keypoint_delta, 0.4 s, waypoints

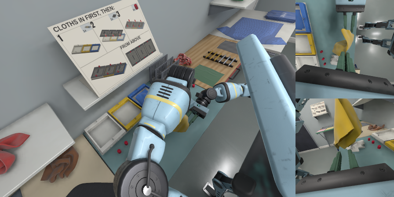R 154 638 360, -68 21 -70, -72 0 70, 21. L 87 491 323, 4 100 1, 55 -1 -84, 4. Base. Camera 821, -7 76 65, 100 9 0

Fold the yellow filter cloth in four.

R497499493500503501500504501 L500500501495501501506500497 B500500500
